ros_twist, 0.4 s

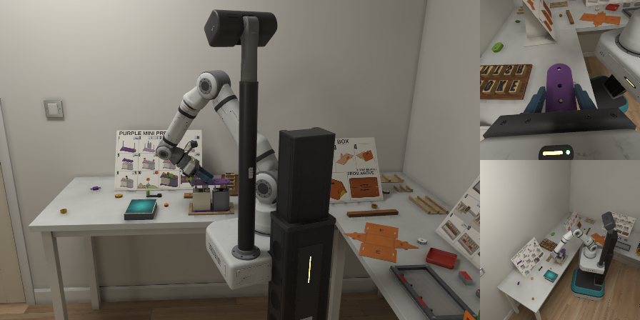R 416 109 140, -23 -77 -60, -96 29 0, 57. Base. Camera -1054 566 711, 88 -36 -30, -37 -93 1

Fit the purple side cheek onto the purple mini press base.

twist: {linear: {x: 0.000, y: 0.000, z: -0.025}, angular: {x: 0.00, y: -0.01, z: 0.00}}
gripper: {position: 0.047}
cmd_vel: {linear: {x: 0.000, y: 0.000}, angular: {z: 0.000}}
